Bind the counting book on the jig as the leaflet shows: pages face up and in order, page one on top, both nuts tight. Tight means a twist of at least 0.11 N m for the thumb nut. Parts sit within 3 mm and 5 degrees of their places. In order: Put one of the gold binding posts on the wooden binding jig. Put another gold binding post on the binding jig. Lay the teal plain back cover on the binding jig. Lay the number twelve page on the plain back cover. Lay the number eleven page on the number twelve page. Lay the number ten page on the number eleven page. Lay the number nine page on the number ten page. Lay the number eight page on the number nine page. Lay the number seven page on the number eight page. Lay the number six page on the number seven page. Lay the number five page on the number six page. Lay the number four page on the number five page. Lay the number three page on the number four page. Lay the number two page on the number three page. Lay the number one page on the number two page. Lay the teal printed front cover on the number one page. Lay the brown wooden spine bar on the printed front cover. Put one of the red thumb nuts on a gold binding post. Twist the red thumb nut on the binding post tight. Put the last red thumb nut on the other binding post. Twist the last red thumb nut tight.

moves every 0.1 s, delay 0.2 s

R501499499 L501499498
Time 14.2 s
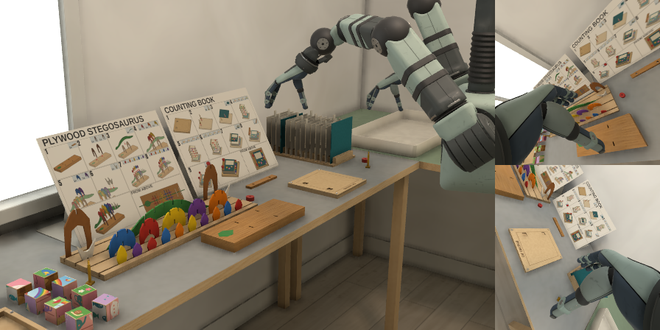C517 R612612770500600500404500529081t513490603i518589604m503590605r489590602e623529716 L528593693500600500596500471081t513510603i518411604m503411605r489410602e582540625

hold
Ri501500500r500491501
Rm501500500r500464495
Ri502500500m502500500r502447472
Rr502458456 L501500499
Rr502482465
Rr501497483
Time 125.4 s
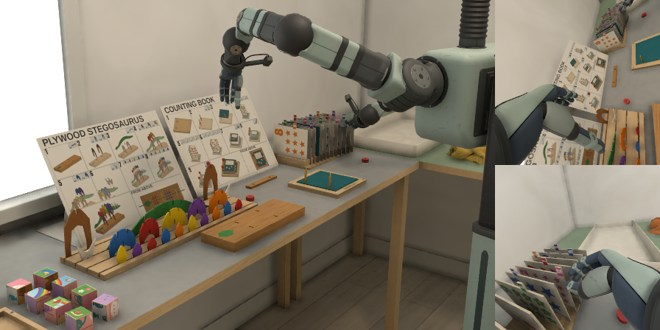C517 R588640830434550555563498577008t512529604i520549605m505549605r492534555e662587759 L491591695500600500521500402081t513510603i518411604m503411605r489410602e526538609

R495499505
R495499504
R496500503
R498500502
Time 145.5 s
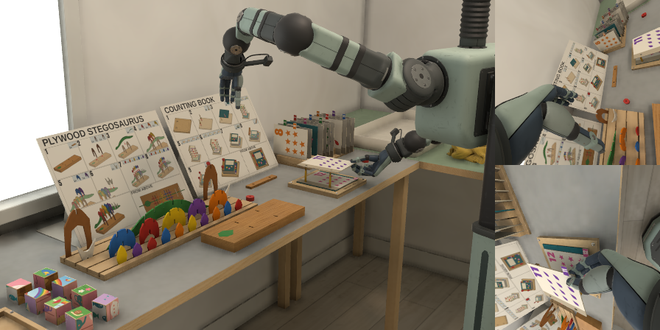C517 R586654755401492511493599509000t513535604i520546605m506545605r492537546e700607747 L491591695500600500521500402081t513510603i518411604m503411605r489410602e526537609

hold
hold
hold
R500499499503501498500
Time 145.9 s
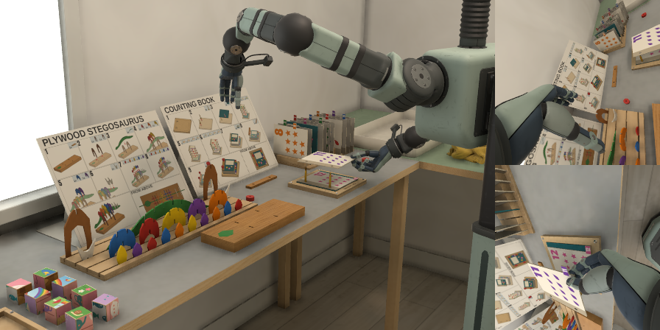C517 R586651755401492511493599509000t513535604i520546605m506545605r492537546e700606748 L491591695500600500521500402081t513510603i518411604m503411605r489410602e526537609

R500497499506503496500
R500497499507503496500
R501497499506503496500
hold
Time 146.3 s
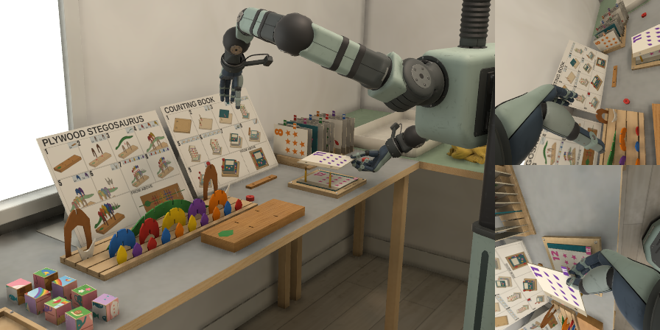C517 R586651755401494512496599512000t513535604i520546605m506545605r492537546e700606748 L491591695500600500521500402081t513510603i518411604m503411605r489410602e526537609

hold
Rt500515494i499492497
hold
R501500500
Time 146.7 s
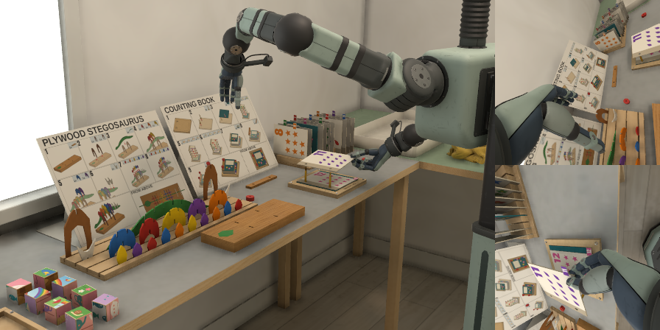C517 R586650755401498515501598519000t513535604i520546605m506545605r492537546e699606748 L491591694500600500521500402081t513510603i518411604m503411605r489410602e526537609

R500502500i498494498
R500505500501501501500
R501505500e499507496
R501503500e500505497
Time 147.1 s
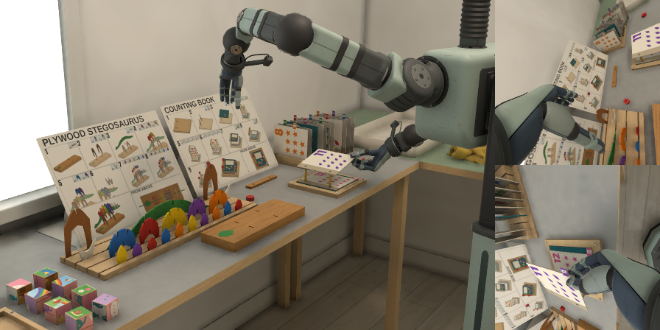C517 R586650755401498515501598519000t513535604i521545605m506545605r492537546e699606748 L491591695500600500521500402081t513510603i518411604m503411605r489410602e526537609

R501503500
R501504500
R501506499
R501506499
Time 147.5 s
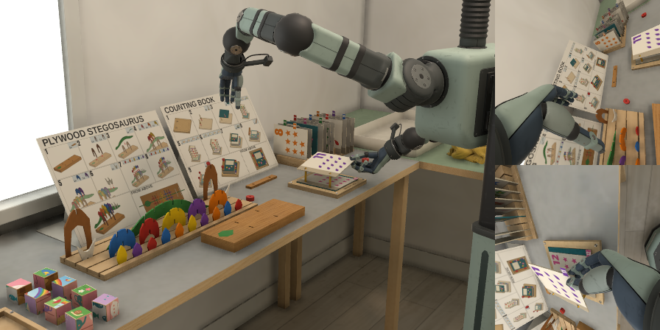C517 R585652755401497516500598520000t513535604i520545605m506545605r492537546e698608747 L491591694500600500521500402081t513510603i518411604m503411605r489410602e526538609

R501507499501500499500
R501508500
R501505500
hold
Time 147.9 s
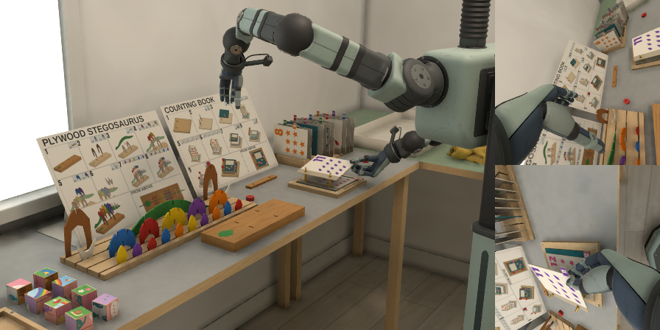C517 R585655755401497516501598520000t513535604i520545605m506545605r492537546e698610747 L491591695500600500521500402081t513510603i518411604m503411605r489410602e526538610

hold
R500505498501501497500t501508497i499497499m499496498
R500510496502502494500t501500500i500500501m500499500
R500508496503503489500t500499500i500501500m500501500
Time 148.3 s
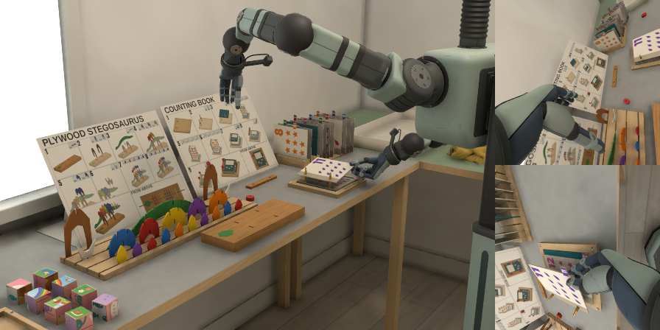C517 R585657755401498516501598521000t513535604i520545605m506545604r492537546e698610746 L491591695500600500521500402081t513510603i518411604m503411605r489410602e526538610

R499504498502504484500
R499502498498504484500t499500500i500501499m500502500
R500501499496504485500t499499500e476499505
R500501500495504485500t499497500i500503500m500503500
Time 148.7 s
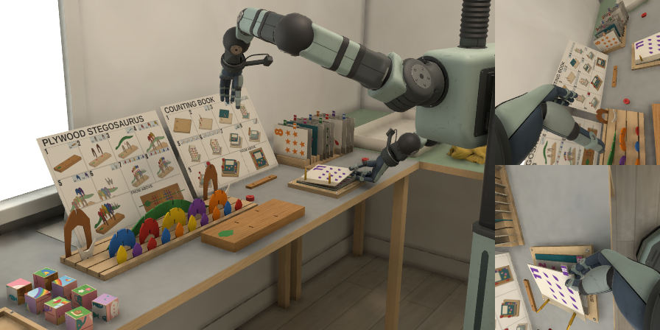C517 R585661754402510519514596523001t513533605i520547606m506545605r492537546e692611748 L491591695500600500521500402081t513510603i518411604m503411605r489410602e526537610

R501501501494504485500i500503500
R507502503495502491500t500499500i500502500
R512503504496501497500
R518503505497501500500m501500500
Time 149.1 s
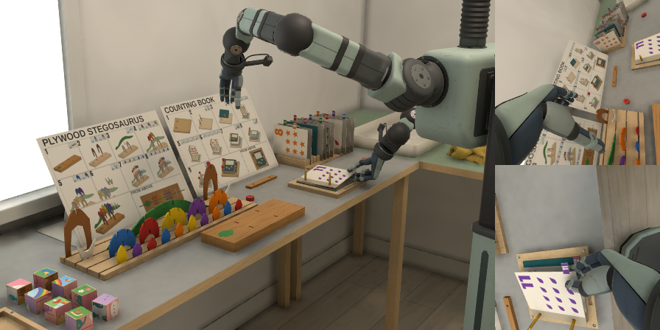C517 R585662755410536524540591514006t512530605i521550606m506548605r492537546e681610750 L491591694500600500521500402081t513510603i518411604m503411605r489410602e526537609

R522500506i500499500
R522493510501499500500
R519486515504498498500t500499500m499500501r500499502e516490504
R511484525510497496500m499501501r500499504e506490505
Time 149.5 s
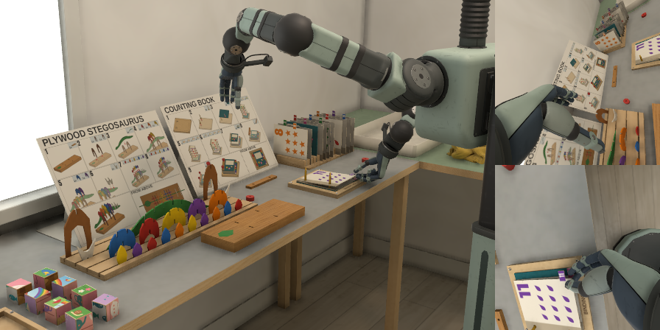C517 R592663757411539524542590509006t512530605i521550605m507548604r492537546e686608750 L491591694500600500521500402081t513510603i518411604m503411605r489410602e526537609

R504486533515495494500i499500500r500499504e498490506
R501486537517495492500r500499505
R501486537517496492500r500499504
R502487537516497492500r500499504
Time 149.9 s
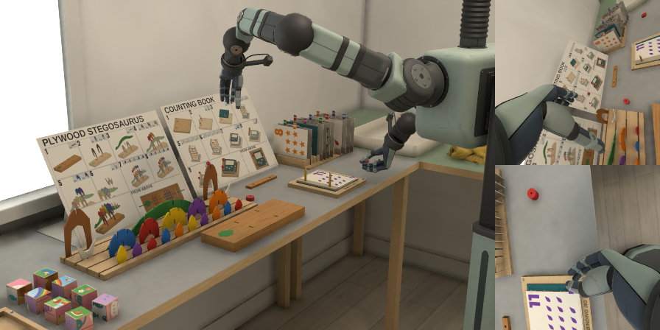C517 R597657767412541525546586523007t512529605i520549605m506549605r492536550e690603753 L491591694500600500521500402081t513510603i518411604m503411605r489410602e526537609

R503487538516498491500
R503487537516498491500
R503487537516497491500
R504488538516498491500
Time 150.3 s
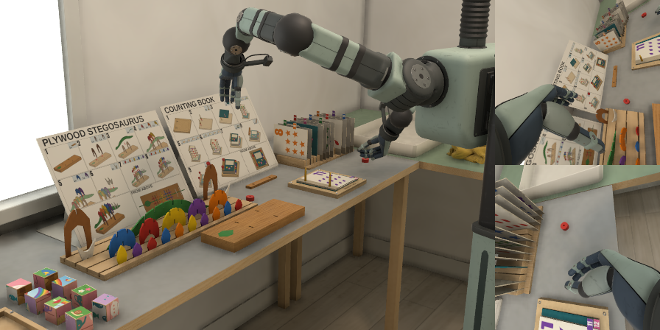C517 R598652784417545531555570546007t512529605i520550606m506549605r492534555e687598756 L491591695500600500521500402081t513510603i518411604m503411605r489410602e526537609

R505488540516498490500e496491504
R505488539516498490500
R506489539516498490500
R506489541516498490500
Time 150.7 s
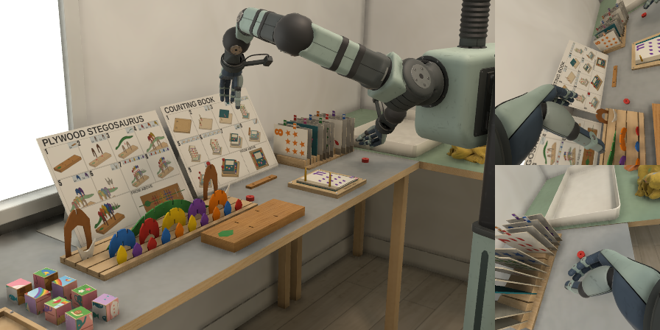C517 R599646802422549539562548562007t512529605i520550606m506549605r492534555e685594758 L491591695500600500521500402081t513510603i518411604m503411605r489410602e526537609

R507489542516498490500
R507489542515498489500
R508490541514498489500
R507493535511498492500
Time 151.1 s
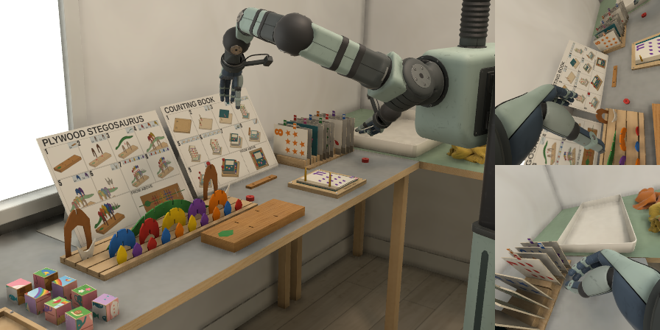C517 R602642818428550548565525572007t512529605i520550606m506549605r492534555e682588760 L491591695500600500521500402081t513510603i518411604m503411605r489410602e526537609

R506495525508498494500
R504496512
hold
R501499499501500500500
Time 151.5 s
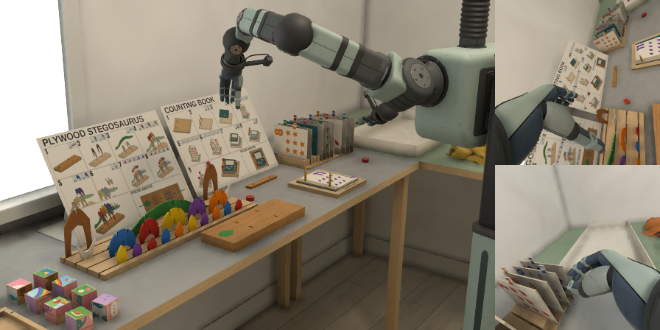C517 R605639835433550555564502576007t512529605i520550606m506549605r492534555e677584761 L491591695500600500521500402081t513510603i518411604m503411605r489410602e526537609

hold
hold
R496502503
R491505506499500500500
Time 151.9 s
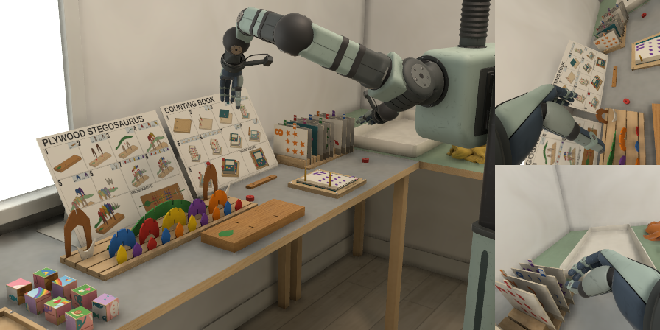C517 R605638837434550556564498577007t512529605i520550606m506549605r492534555e677584761 L491591694500600500521500402081t513510603i518411604m503411605r489410602e526537609

R490505505
R492503504
R493502505
R493500505
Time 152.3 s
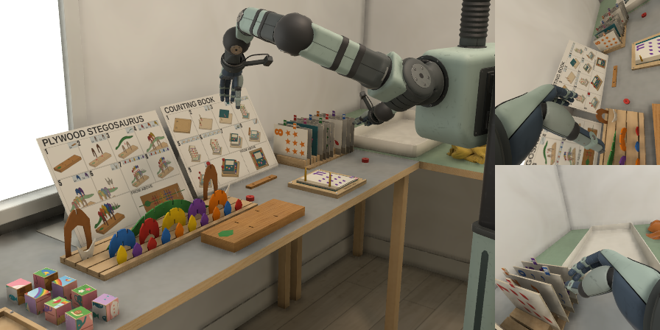C517 R602639839434551555564499577007t512529605i520550606m506549605r492534555e672585761 L491591695500600500521500402081t513510603i518411604m503411605r489410602e526537609

R494499504
R494499504
R495500504
R496499503m499500500
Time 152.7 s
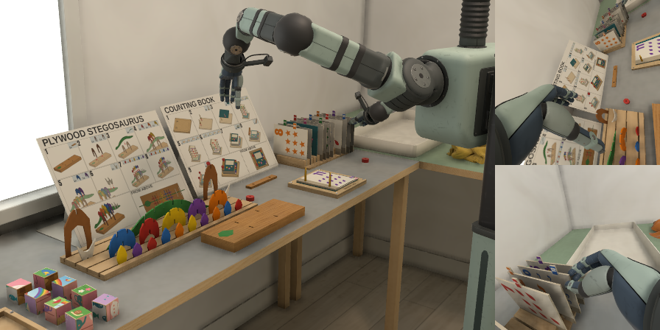C517 R598640842434551555564499577007t512529605i520549606m506549605r492534555e667586760 L491591695500600500521500402081t513510603i518411604m503411605r489410602e526537609

hold
hold
R501500500m500502501
hold
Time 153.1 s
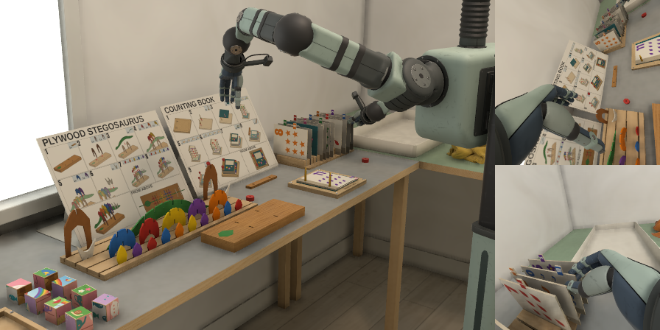C517 R596640843434551555564499577007t512529605i520549606m505548605r492534555e663587759 L491591694500600500521500402081t513510603i518411604m503411605r489410602e526537609

Rt500503500i500498500m500500501
Rt500507500i500494500m500496500
Rm500495500
Ri500494500m500495500
Rt501508497i499497498m500498498
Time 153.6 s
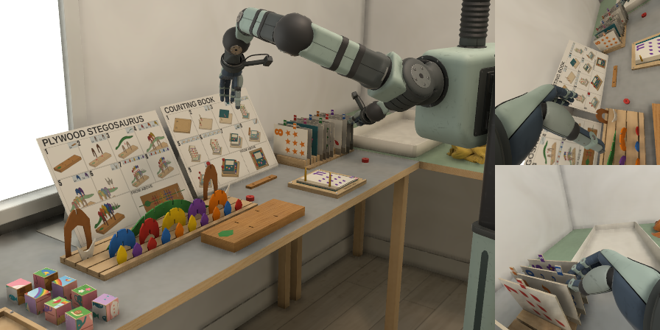C517 R596640843434551556564499577003t512532605i520547606m505547605r492534555e663587759 L491591694500600500521500402081t513510603i518411604m503411605r489410602e526537609

Rt502514494i498495497m500496496r500500498
Rt502519491i498493496m500493495
Rr500500498
Rt502517493i499492497r500500498
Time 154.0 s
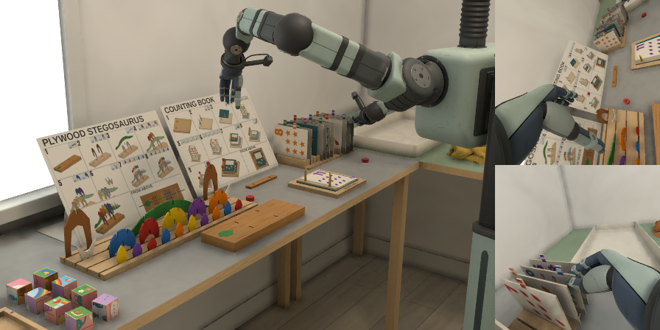C517 R596640843434551555564499577000t512535605i519545605m505545605r492534554e663587759 L491591694500600500521500402081t513510603i518411604m503411605r489410602e526537609

Rr500500498
R501498500i498492497r500500498
R501494500
R501489499r500500498
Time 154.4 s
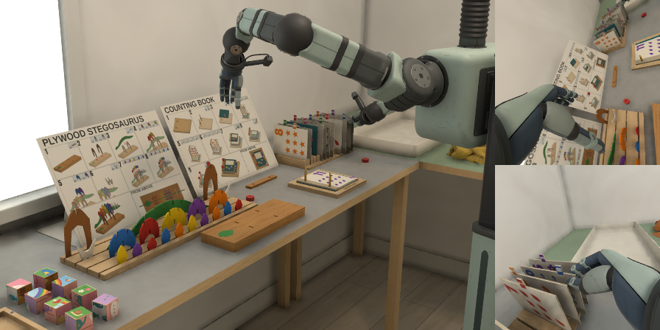C517 R596640844434551555564499577000t513535604i520545605m506545605r492534552e663587759 L491591695500600500521500402081t513510603i518411604m503411605r489410602e526537609

R502483499
R502479499
R501475499r500501498
R501475499e506492503
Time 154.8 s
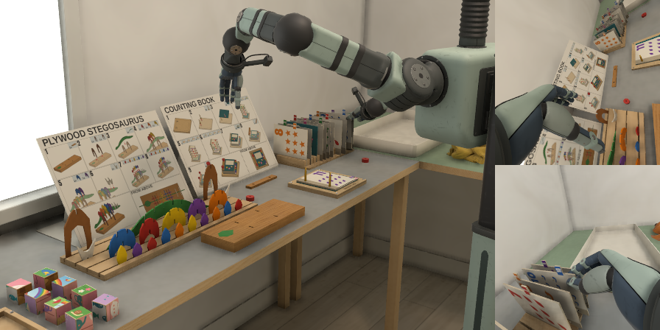C517 R596635844434551556564499577000t513535604i520545605m506545605r492534550e665585760 L491591695500600500521500402081t513510603i518411604m503411605r489410602e526537609

R501480500
R501488500
R501493499r500501499
R501497499
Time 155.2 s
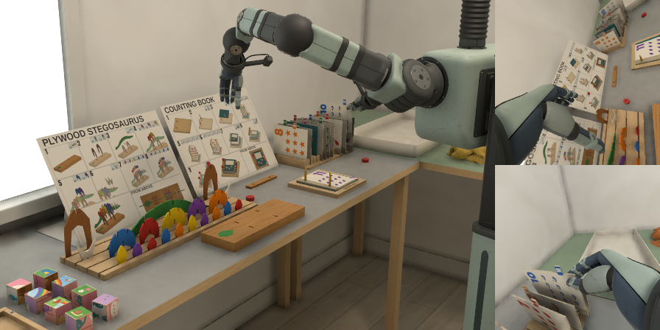C517 R596627844434551555564499577000t513535604i520545605m506545605r492535548e668581761 L491591694500600500521500402081t513510603i518411604m503411605r489410602e526538609

hold
hold
R501486499
R501471499
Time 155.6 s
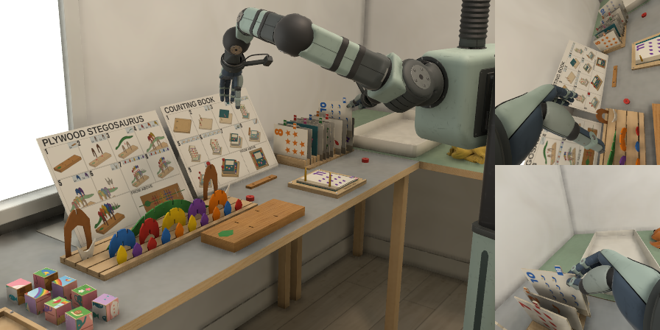C517 R596625844434551555564499577000t513535604i520545605m506545605r492536547e668580761 L491591695500600500521500402081t513510603i518411604m503411605r489410602e526538609

R502457500
R501450499500499501500
R502448496500499502500
R504454490499498504500
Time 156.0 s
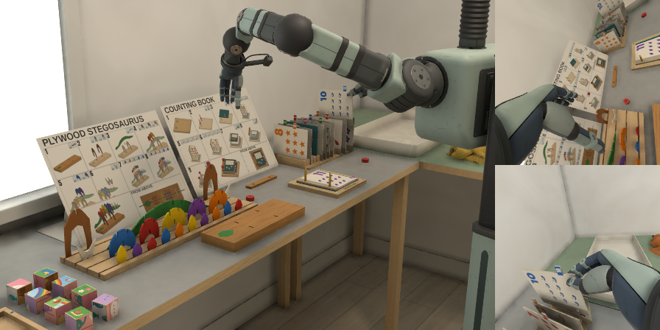C517 R596614844434551555564499577000t513535604i520545605m506545605r492536547e670575762 L491591695500600500521500402081t513510603i518411604m503411605r489410602e526538609

R506473478497496509500
R507494467495495514500e532508500
R507507461492495515500
R504511460490496515500
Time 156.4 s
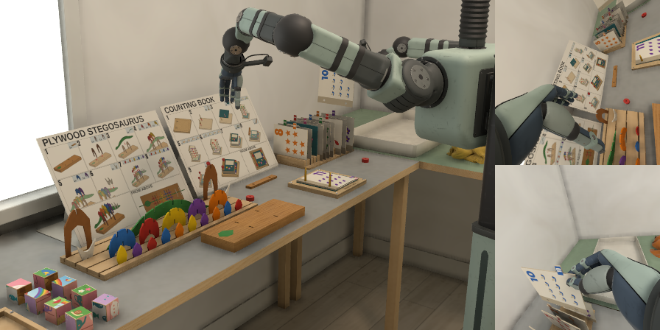C517 R597596839428547552561505579000t513535604i520545605m506545605r492536547e677568763 L491591694500600500521500402081t513510603i518411604m503411605r489410602e526538609

R500515459487498514500
R498517460486499512500
R497518461485499511500
R496519462484499510500
